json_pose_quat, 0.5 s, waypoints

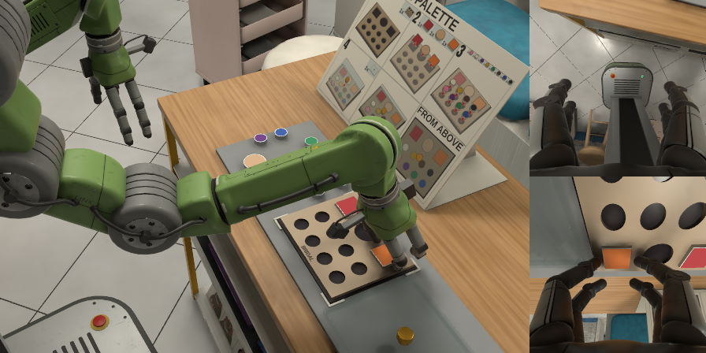R 564 -403 42, 33 -5 -94, 14 99 0, 45, tips 18 -30 147, 18 31 146, -18 26 146, -18 -26 146. L 305 89 110, 0 0 -100, 0 -100 0, 126, tips 18 74 147, 18 -74 147, -18 -74 147, -18 74 147. Base. Camera 44 -822 803, 39 61 -69, 84 -55 -2
{"right": {"position": [0.564, -0.403, 0.042], "rotation": [0.171, 0.071, 0.983, -0.013], "gripper": 0.045, "thumb": [0.018, -0.030, 0.147], "index": [0.018, 0.031, 0.146], "middle": [-0.018, 0.026, 0.146], "ring": [-0.018, -0.026, 0.146]}, "left": {"position": [0.305, 0.089, 0.110], "rotation": [0.000, -1.000, 0.000, 0.001], "gripper": 0.126, "thumb": [0.018, 0.074, 0.147], "index": [0.018, -0.074, 0.147], "middle": [-0.018, -0.074, 0.147], "ring": [-0.018, 0.074, 0.147]}, "base": [0.000, 0.000, 0.000]}

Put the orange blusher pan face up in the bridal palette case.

{"right": {"position": [0.563, -0.402, 0.053], "gripper": 0.055, "thumb": [0.018, -0.035, 0.147], "index": [0.018, 0.035, 0.146], "middle": [-0.018, 0.033, 0.146], "ring": [-0.018, -0.033, 0.146]}, "left": {"rotation": [-0.001, -1.000, 0.000, 0.000]}}
